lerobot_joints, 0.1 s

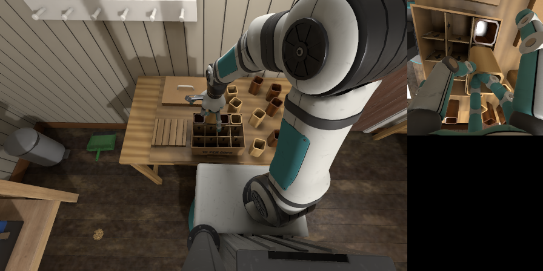R joints -23 14 130 7 30 61, 437 179 221, 6 9 -99, 72 -70 -2, 6, tips 0 -11 144, 89 -29 145, 5 10 144, -6 10 144, -89 -29 145. Torso joints 759. Base. Camera 2 190 902, 42 2 -91, 4 -100 0
{"j1.pos": -23.1, "j2.pos": 14.4, "j3.pos": 130.2, "j4.pos": 7.3, "j5.pos": 30.1, "j6.pos": 61.4, "grip.pos": 4, "thumb_x.pos": 0.0, "thumb_y.pos": -10.9, "thumb_z.pos": 144.1, "index_x.pos": 88.6, "index_y.pos": -29.1, "index_z.pos": 144.9, "middle_x.pos": 5.5, "middle_y.pos": 9.8, "middle_z.pos": 144.2, "ring_x.pos": -6.1, "ring_y.pos": 9.7, "ring_z.pos": 143.9, "little_x.pos": -89.2, "little_y.pos": -29.3, "little_z.pos": 145.0, "t1.pos": 758.8, "forward.pos": 0.0, "left.pos": 0.0, "turn_left.pos": 0.0}

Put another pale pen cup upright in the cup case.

{"j1.pos": -23.0, "j2.pos": 16.1, "j3.pos": 129.6, "j4.pos": 7.5, "j5.pos": 28.9, "j6.pos": 61.3, "grip.pos": 0, "thumb_x.pos": 0.0, "thumb_y.pos": 0.4, "thumb_z.pos": 137.3, "index_x.pos": 89.3, "index_y.pos": -28.9, "index_z.pos": 144.9, "middle_x.pos": 1.0, "middle_y.pos": 1.4, "middle_z.pos": 138.8, "ring_x.pos": -1.3, "ring_y.pos": 1.9, "ring_z.pos": 138.8, "little_x.pos": -88.9, "little_y.pos": -29.3, "little_z.pos": 145.2, "t1.pos": 758.8, "forward.pos": 0.1, "left.pos": -0.1, "turn_left.pos": 0.0}
